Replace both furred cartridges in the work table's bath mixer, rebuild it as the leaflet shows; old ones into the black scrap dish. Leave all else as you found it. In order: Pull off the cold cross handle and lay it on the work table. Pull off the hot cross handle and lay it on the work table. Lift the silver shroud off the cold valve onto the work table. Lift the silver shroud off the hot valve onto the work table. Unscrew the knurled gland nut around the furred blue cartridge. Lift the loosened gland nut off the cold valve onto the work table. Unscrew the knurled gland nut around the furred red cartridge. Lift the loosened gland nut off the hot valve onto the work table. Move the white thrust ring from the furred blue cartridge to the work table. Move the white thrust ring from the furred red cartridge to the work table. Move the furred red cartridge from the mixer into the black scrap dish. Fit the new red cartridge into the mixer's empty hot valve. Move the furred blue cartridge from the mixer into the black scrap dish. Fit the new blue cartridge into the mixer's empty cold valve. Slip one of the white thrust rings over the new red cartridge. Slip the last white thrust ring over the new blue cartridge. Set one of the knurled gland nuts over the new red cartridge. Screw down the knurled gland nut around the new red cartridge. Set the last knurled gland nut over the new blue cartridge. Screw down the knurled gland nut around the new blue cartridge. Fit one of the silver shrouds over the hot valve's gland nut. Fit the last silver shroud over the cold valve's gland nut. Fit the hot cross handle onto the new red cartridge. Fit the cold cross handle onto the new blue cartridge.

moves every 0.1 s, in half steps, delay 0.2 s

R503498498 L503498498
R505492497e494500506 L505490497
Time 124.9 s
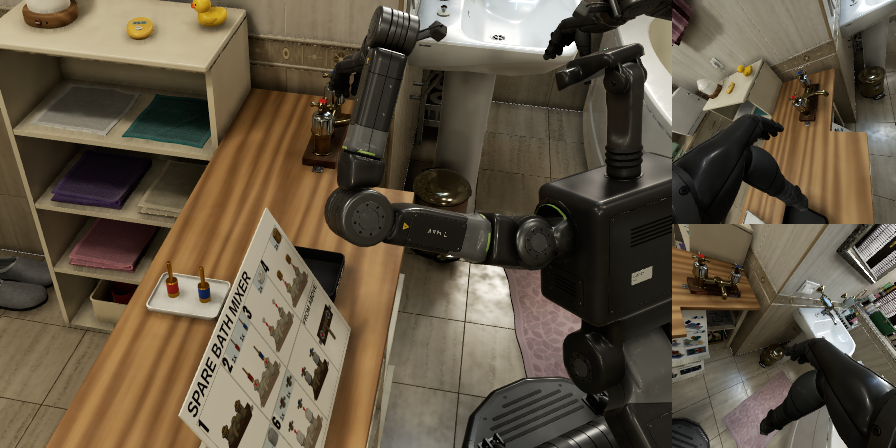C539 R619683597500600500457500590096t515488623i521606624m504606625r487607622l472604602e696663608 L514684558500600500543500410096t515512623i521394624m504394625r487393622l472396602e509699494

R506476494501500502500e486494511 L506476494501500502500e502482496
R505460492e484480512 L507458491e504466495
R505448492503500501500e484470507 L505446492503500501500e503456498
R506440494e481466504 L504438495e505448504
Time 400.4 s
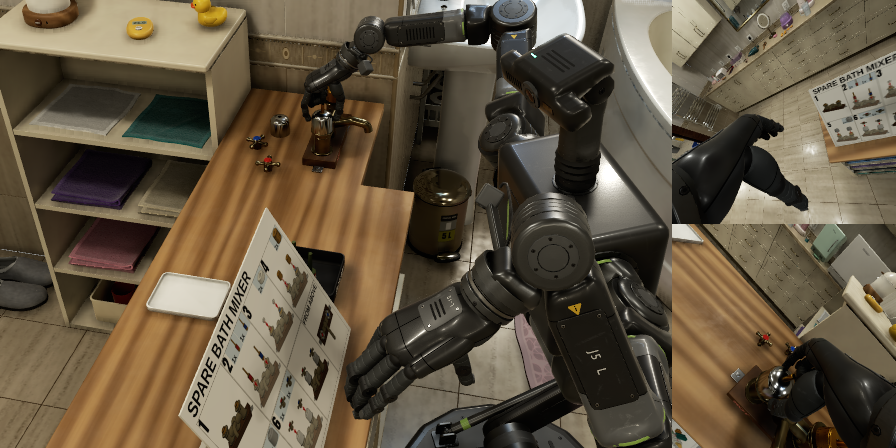C539 R493733626500600500400500495033t514513625i515578626m506545562r490543556l478541551e593671617 L517658373500600500599500515096t515512623i521394624m504394625r487393622l472396602e579673352

Rm500500506
Rt501500500m500500505r500500504l500500503
Rm500500504l500500502
R499492498r500500502l500500502
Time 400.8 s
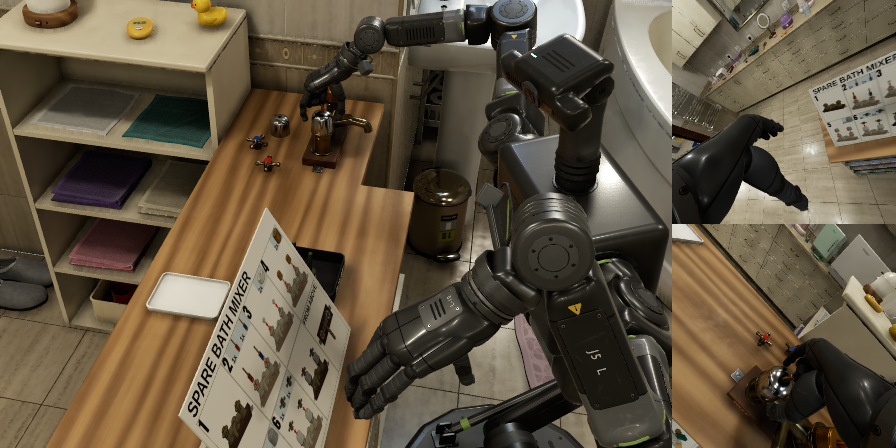C539 R493733626500600500400500495043t514507625i515585625m506544570r490540563l479539557e593671617 L517658373500600500599500515096t515512623i521394624m504394625r487393622l472396602e579673352

R499482498
R500464500
R500442500
R494442506
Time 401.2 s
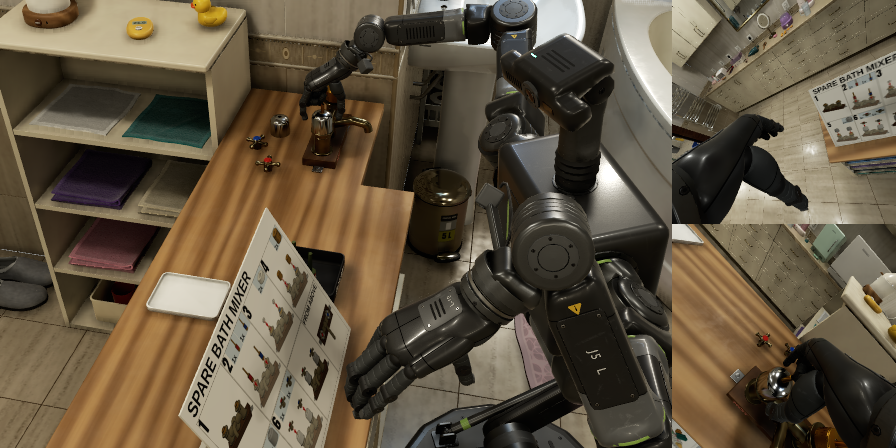C539 R493731626500600500400500495042t515508625i515585625m506544574r490540566l478539559e593671617 L517658373500600500599500515096t515512623i521394624m504394625r487393622l472396602e579673352

R483458515
R467488531499502498500
R451514547499504498500
R440536559500506500500
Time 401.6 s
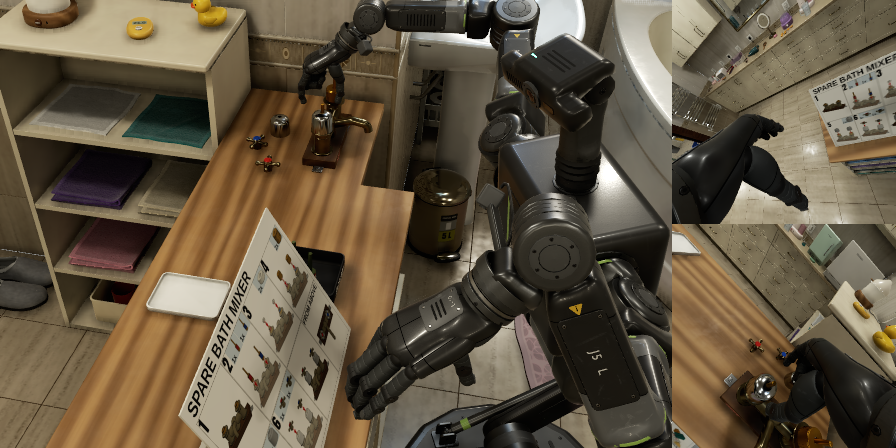C539 R492721627499600500400499495042t515508625i515585625m506544574r490540566l478539559e592670617 L517658373500600500599500515096t515512623i521394624m504394625r487393622l472396602e579673352

R437550563503506501500
R437556563503506501500
R439558562501506502500
R445558556501506502500
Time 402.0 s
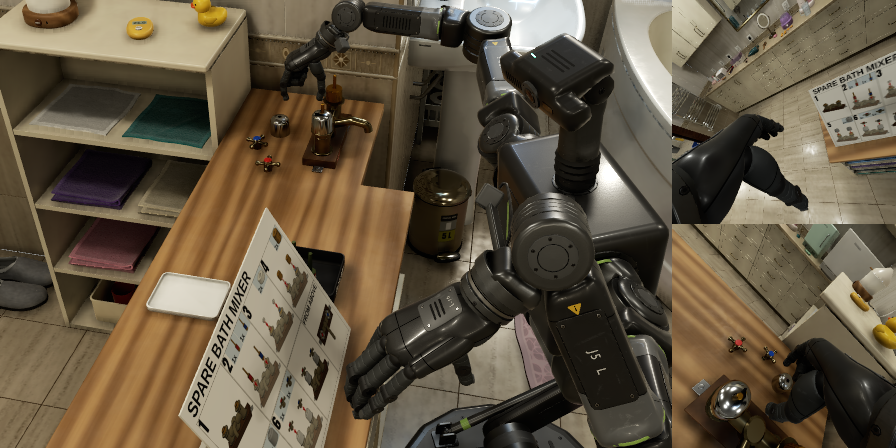C539 R480727639500600500400500498042t515508625i515585625m506544574r490540566l478539559e578679620 L517658373500600500599500515096t515512623i521394624m504394625r487393622l472396602e579673352

R452554549503506501500
R467546534
R482534517
R494518506
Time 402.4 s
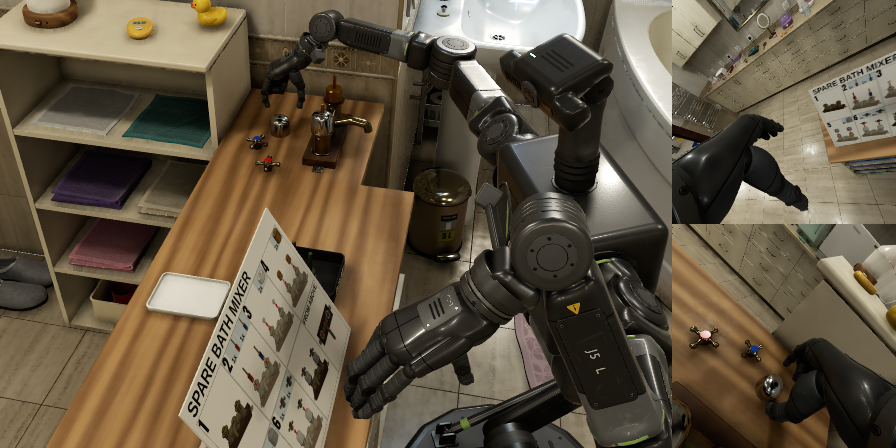C539 R468740651500600499400500503042t515508625i515585625m506544574r490540566l478539559e562696619 L517658373500600500599500515096t515512623i521394624m504394625r487393622l472396602e579673352

R500506500
hold
R502496499500500500500
hold
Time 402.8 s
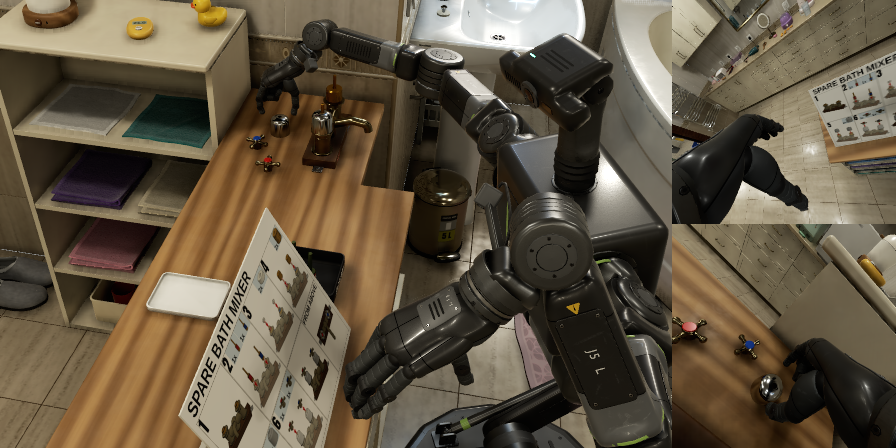C539 R466745653500600500400500503042t515508625i515585625m506544574r490540566l478539559e557700617 L517658373500600500599500515096t515512623i521394624m504394625r487393622l472396602e579673352

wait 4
R501496497
hold
hold
hold
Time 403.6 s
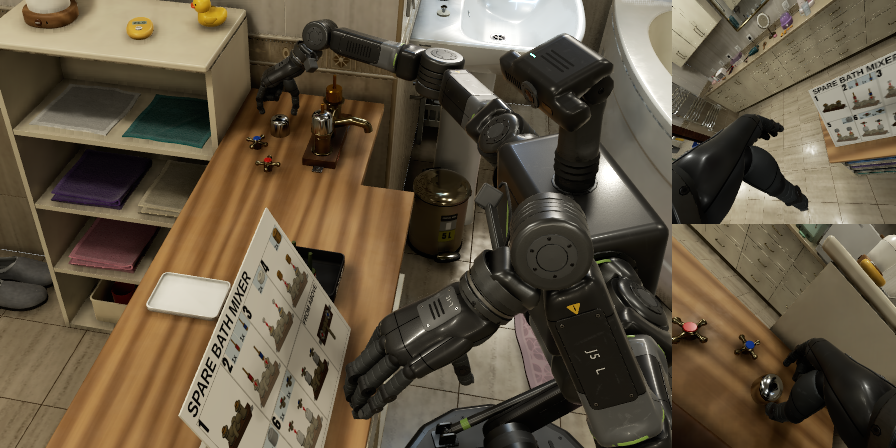C539 R466745653500600500400500503042t515508625i515585625m506544574r490540566l478539559e557700617 L517658373500600500599500515096t515512623i521394624m504394625r487393622l472396602e579673352

R503502498t500504500i500496500
R504510500
R504522500
R503532498i501498500
R503528498t500507499i501492499m500500499r500500499l501500499
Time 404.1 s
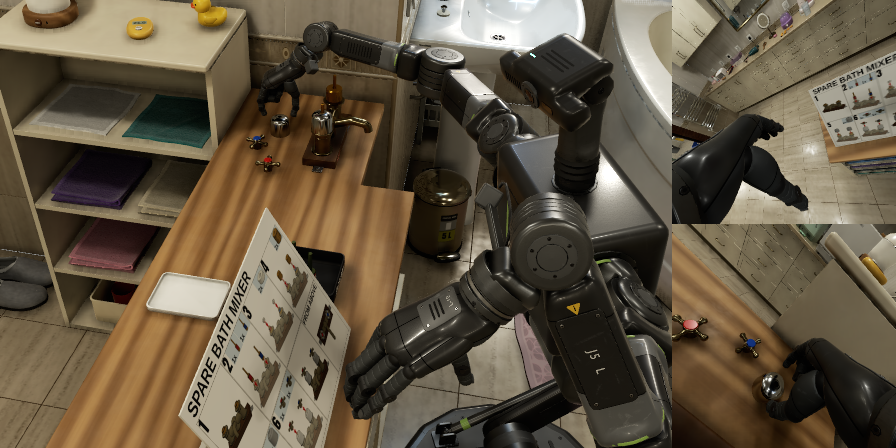C539 R466747654500600500400500503037t515511625i515582625m506544574r490540566l478539559e558699618 L517658373500600500599500515096t515512623i521394624m504394625r487393622l472396602e579673352

R502518499t500499500i500499500m500500501r500500501l501500500
R502506499t500499500r500500501
Ri499504500
hold
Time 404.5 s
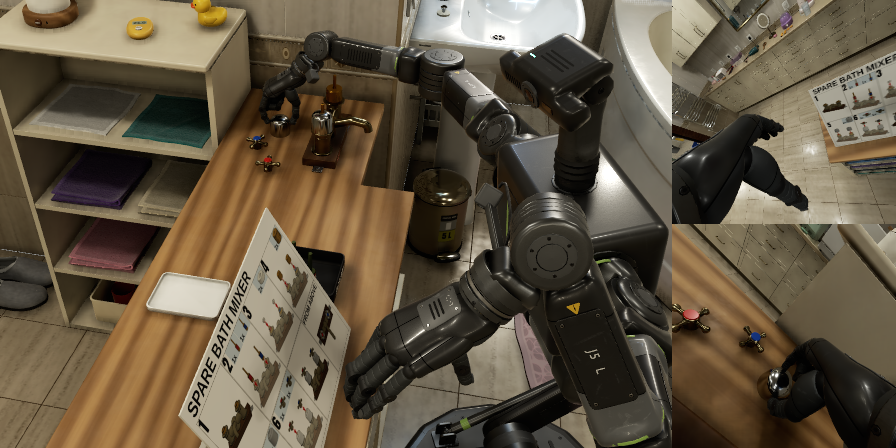C539 R467753654500600500400500503033t515513624i515578625m506544574r490540566l479539559e558700618 L517658373500600500599500515096t515512623i521394624m504394625r487393622l472396602e579673352

Ri500501500
Rt500503500i500497500
Rt500506500i500495500
Ri500495500
Rt500504500i500495500
Rt500502500i501497500
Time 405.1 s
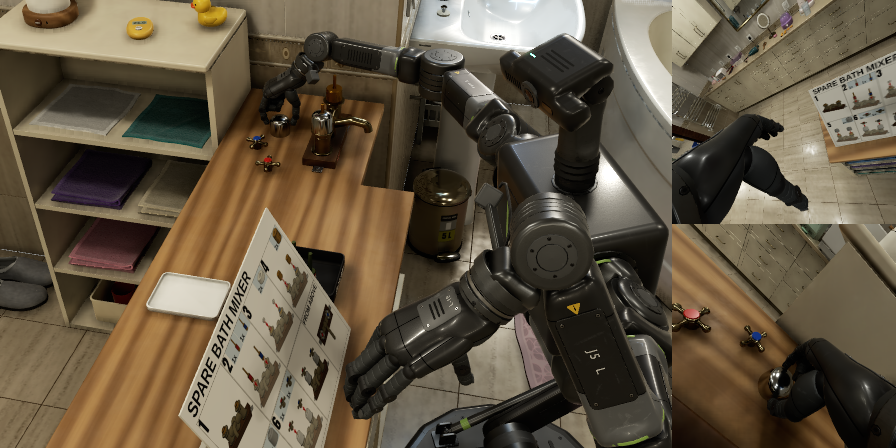C539 R467753654500600500400500503032t515515624i515578625m506544575r490540566l479539559e558700618 L517658373500600500599500515096t515512623i521394624m504394625r487393622l472396602e579673352

R501498497t500508499i501491499m500500498r500500498l500500499
Rt501515498i502486498m500500497r500500497l500500497
Rt501516497i501485497m500500497r500500497
R502494499t501517497i501483497m500500497r500500497l501500497
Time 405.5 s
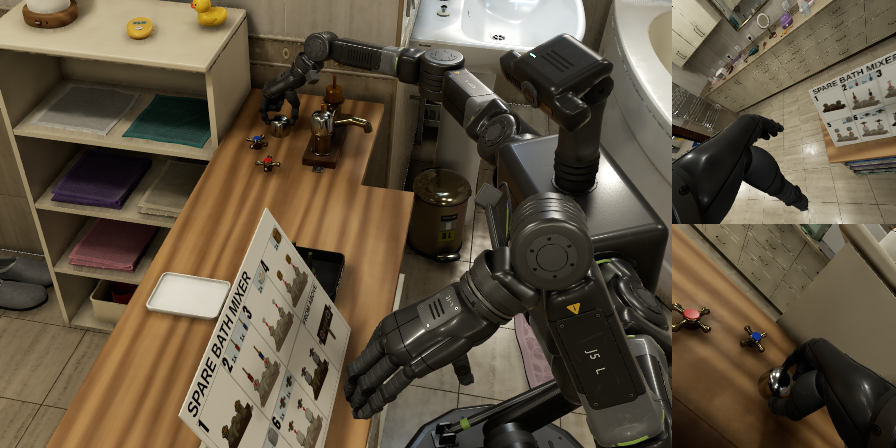C539 R467753653500600500400500503029t515516625i515576625m506544573r490540565l479539559e558700618 L517658373500600500599500515096t515512623i521394624m504394625r487393622l472396602e579673352

R502484499m500500497r500500497
R504468500m500500497r500500497l501501498
R517444501m500500497r500500497l500500498
R535420505500498500500
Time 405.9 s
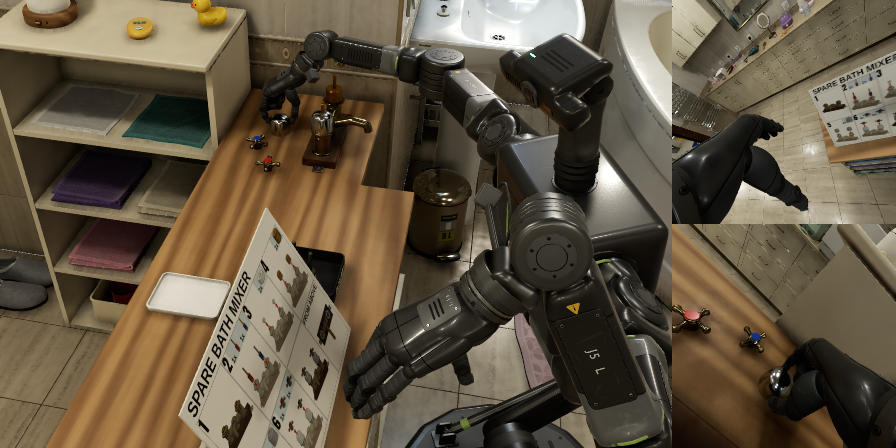C539 R467751653500600500400500503028t515517624i514576625m506544569r490540561l479540555e559700618 L517658373500600500599500515096t515512623i521394624m504394625r487393622l472396602e579673352

R552406509500496500500m500500497r500501497l500500498
R562404510500496500500
R566404510500496500500m500500497r500501498l500501498
R566406510500494500500
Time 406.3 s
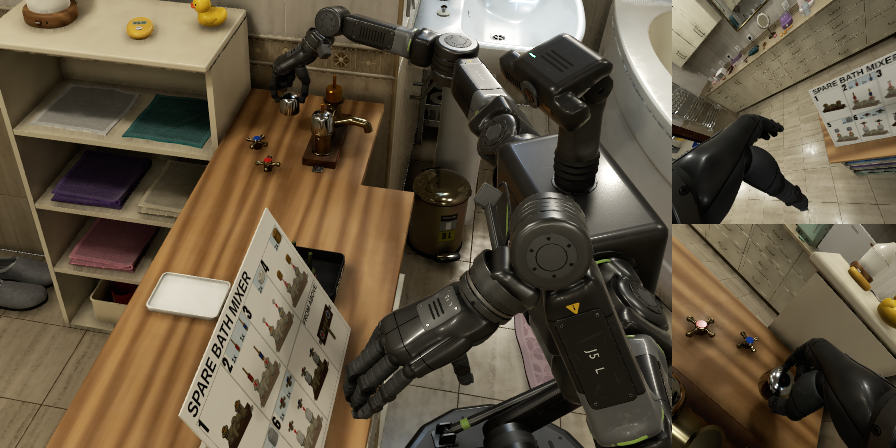C539 R475735655500600500400500501028t515517624i514576625m506544566r490541558l479540553e565692619 L517658373500600500599500515096t515512623i521394624m504394625r487393622l472396602e579673352

R566406510500494500500
R568410509500494500500m500501499r500501499l500501499
R566430510
R559456509499496498500
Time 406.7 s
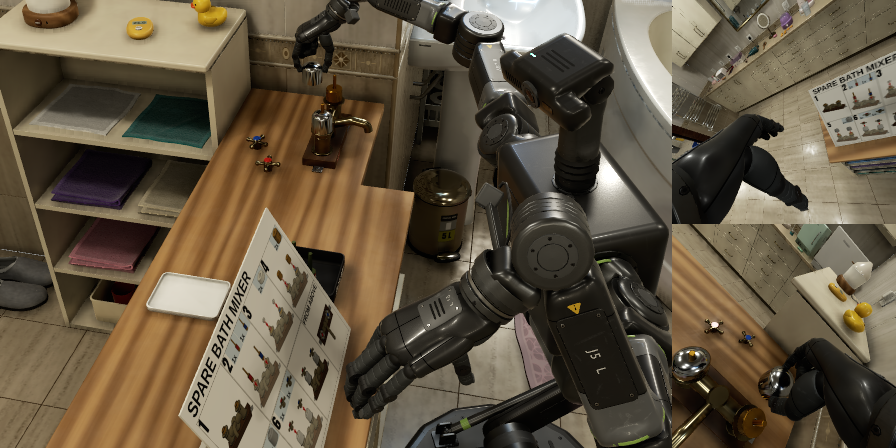C539 R489716658500600501400500498028t515517624i514576625m506544564r490541557l478541551e576680620 L517658373500600500599500515096t515512623i521394624m504394625r487393622l472396602e579673352

R541496506497496499500r499501499
R523528503
R510550501
R503554501
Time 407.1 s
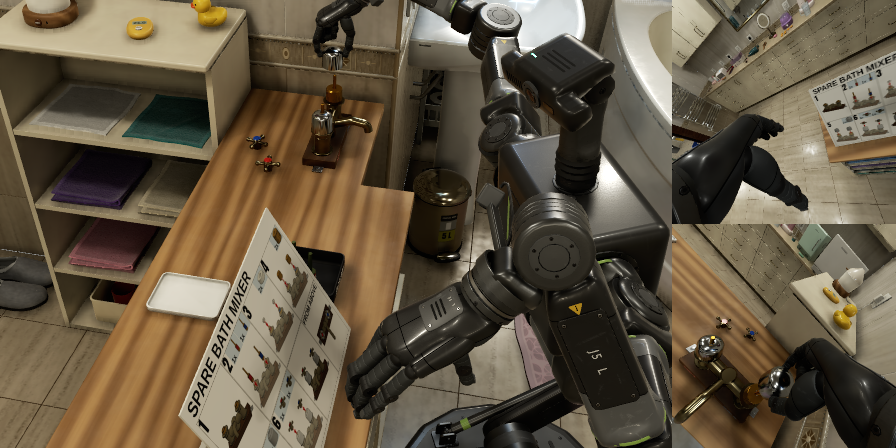C539 R500710660500600500400500495028t515517624i514576625m506545563r490542556l478542550e584676619 L517658373500600500599500515096t515512623i521394624m504394625r487393622l472396602e579673352

R499546498
R501534497
R500516496
hold
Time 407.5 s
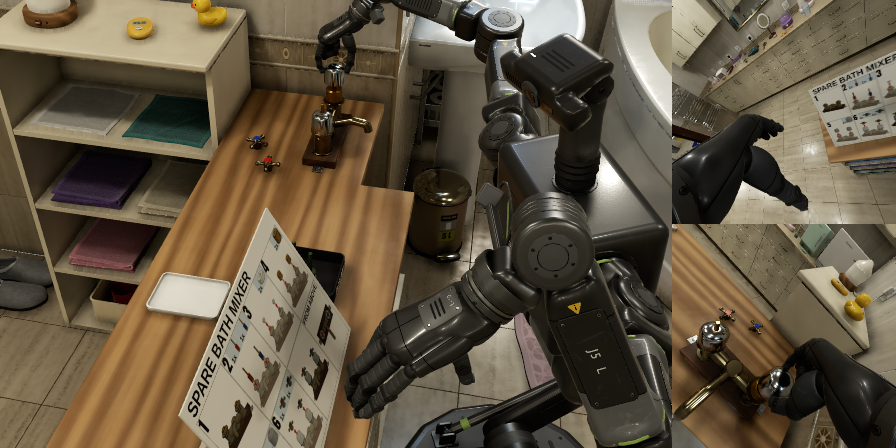C539 R500721660500600499400500495028t515517624i514576625m506545563r490543556l478542550e586678619 L517658374500600500599500515096t515512623i521394624m504394625r487393622l472396602e579673352

hold
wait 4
R499500498
R499504498502500499500
R499506498
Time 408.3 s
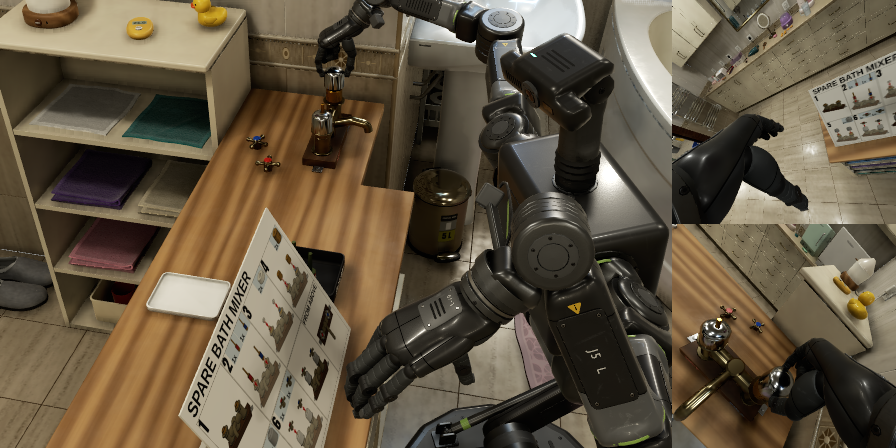C539 R500722660500600500400500495028t515517624i514576625m506545563r490543556l478542550e587678619 L517658373500600500599500515096t515512623i521394624m504394625r487393622l472396602e579673352

R501506497
R501506497
R501504497
R499502498
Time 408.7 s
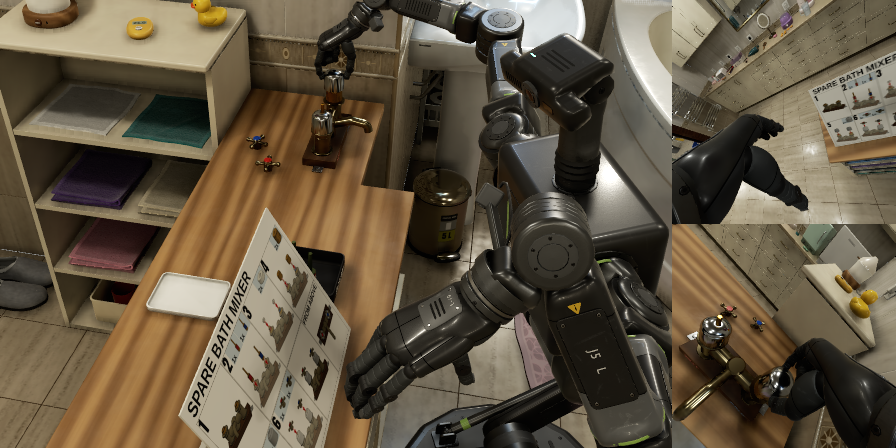C539 R500724660500600500400500495028t515517624i514576625m506545563r490543556l478542550e587678619 L517658373500600500599500515096t515512623i521394624m504394625r487393622l472396602e579673352

R499504498
R498506497
R498508497
R499508498
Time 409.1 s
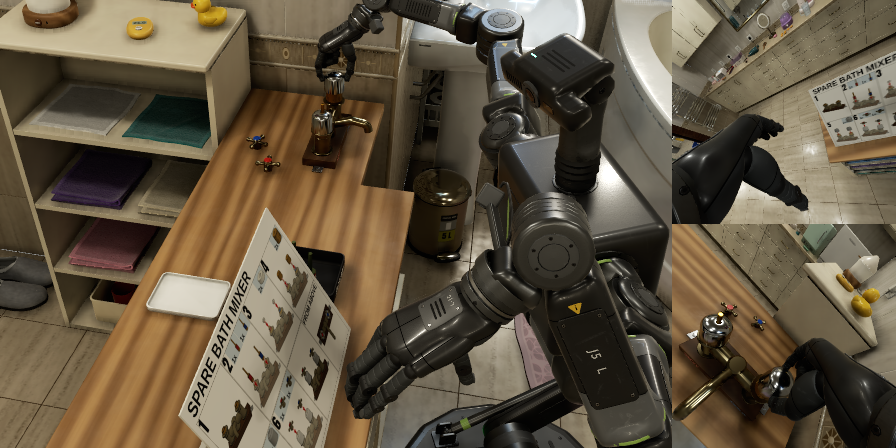C539 R500726660500600500400500495029t515517624i514575625m506545563r490543556l478542550e587679619 L517658373500600500599500515096t515512623i521394624m504394625r487393622l472396602e579673352

R499510498
R499510498
R499510498
R499508498
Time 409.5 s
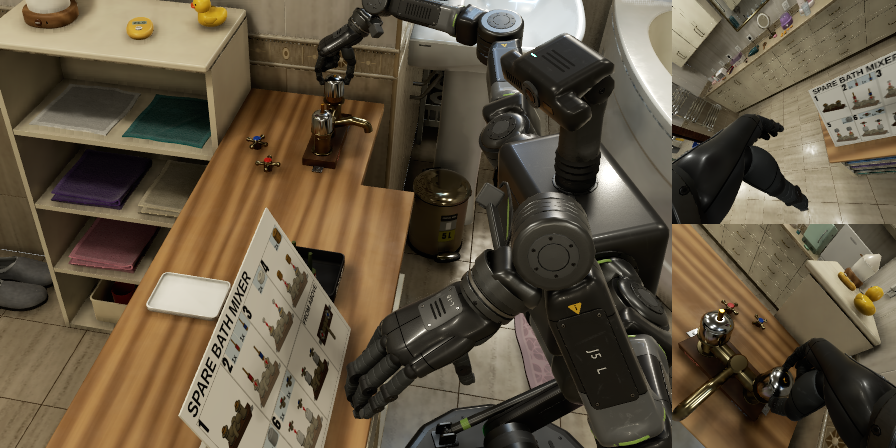C539 R500728660500600500400500495029t515517624i514575625m506545563r490543556l478542550e587679619 L517658373500600500599500515096t515512623i521394624m504394625r487393622l472396602e579673352

R499508498
R499508498
R499510498
R499508498
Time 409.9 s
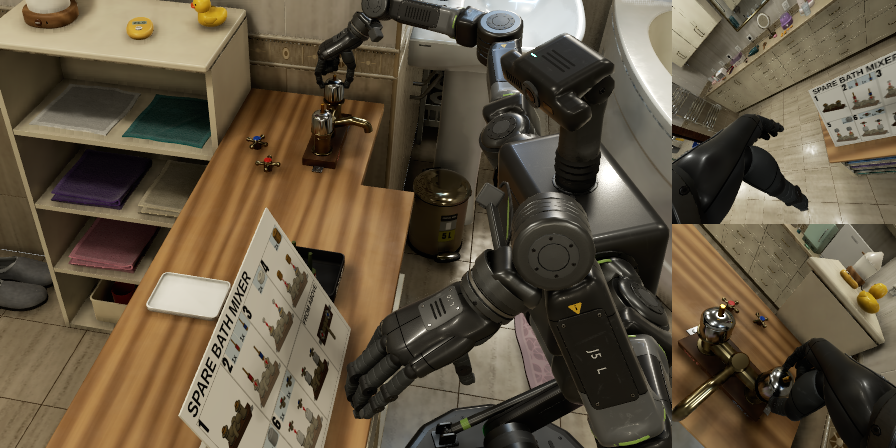C539 R500730660500600500400500495029t515517624i514575625m506545563r490543556l478542550e587680620 L517658373500600500599500515096t515512623i521394624m504394625r487393622l472396602e579673352

R499506498
R499504498
R499504498
R499498498
